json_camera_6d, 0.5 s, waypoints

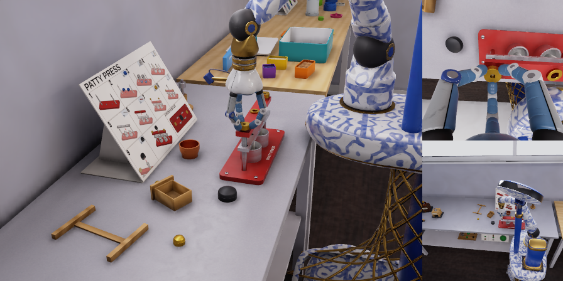R 83 -45 1241, 2 89 45, 71 -33 62, 23, tips 0 -19 146, 16 10 146, -18 10 146. Base. Camera 669, -3 -89 -45
{"arm": {"position": [0.083, -0.045, 1.241], "rotation": [-0.705, -0.304, 0.641, 0.709, -0.328, 0.624], "gripper": 0.023, "thumb": [0.000, -0.019, 0.146], "index": [0.016, 0.010, 0.146], "middle": [-0.018, 0.010, 0.146]}, "base": [0.000, 0.000, 0.000]}

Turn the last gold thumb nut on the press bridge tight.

{"arm": {"position": [0.084, -0.045, 1.241], "rotation": [-0.945, -0.128, 0.302, 0.328, -0.424, 0.844], "gripper": 0.029, "thumb": [0.000, -0.022, 0.146], "index": [0.018, 0.011, 0.146], "middle": [-0.021, 0.012, 0.146]}, "base": [0.000, 0.000, 0.000]}
